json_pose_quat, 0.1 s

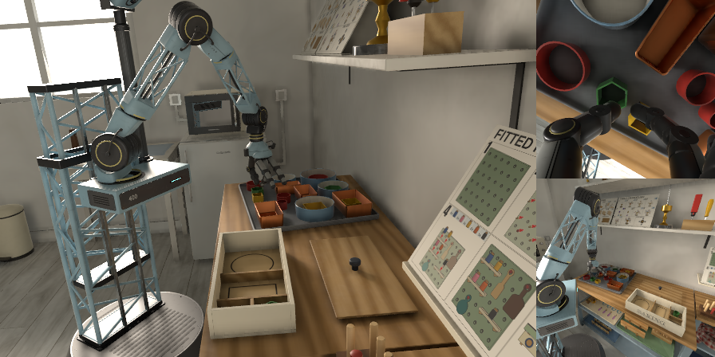R 335 468 79, 0 -1 -100, 95 -31 1, 12, tips 0 -19 176, 30 124 157, 0 17 178, -30 124 157. Camera 1256 -890 604, -52 80 -30, 85 52 -6
{"arm": {"position": [0.335, 0.468, 0.079], "rotation": [0.004, 0.809, 0.587, -0.001], "gripper": 0.012, "thumb": [0.000, -0.019, 0.176], "index": [0.030, 0.124, 0.157], "middle": [0.000, 0.017, 0.178], "ring": [-0.030, 0.124, 0.157]}}

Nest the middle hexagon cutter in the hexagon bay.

{"arm": {"position": [0.338, 0.467, 0.061], "rotation": [0.002, 0.809, 0.587, 0.001], "middle": [0.000, 0.016, 0.178]}}
